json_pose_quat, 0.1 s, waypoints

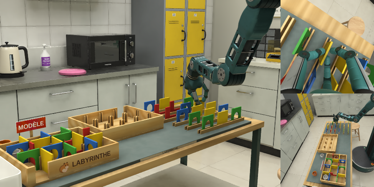R 470 -380 78, -12 -45 -88, -97 26 0, 17, tips 0 -16 152, 15 9 153, -15 9 152. Base. Camera -269 1265 486, 54 -81 -20, -83 -56 0
{"arm": {"position": [0.470, -0.380, 0.078], "rotation": [0.191, 0.591, -0.770, 0.147], "gripper": 0.017, "thumb": [0.000, -0.016, 0.152], "index": [0.015, 0.009, 0.153], "middle": [-0.015, 0.009, 0.152]}, "base": [0.000, 0.000, 0.000]}

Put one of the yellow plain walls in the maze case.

{"arm": {"position": [0.470, -0.380, 0.075], "rotation": [0.190, 0.592, -0.769, 0.148], "gripper": 0.009, "thumb": [0.000, -0.011, 0.152], "index": [0.011, 0.006, 0.153], "middle": [-0.011, 0.007, 0.152]}}
